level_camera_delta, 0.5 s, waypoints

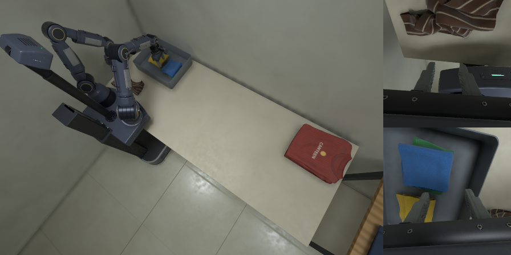R -386 1137 925, 2 100 1, -33 1 -94, 60. L -755 1116 858, -23 91 -34, 83 0 -56, 40. Base. Camera 1341, -12 94 31, 99 13 0

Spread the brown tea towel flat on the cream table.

R456498454502434497500 L500500500
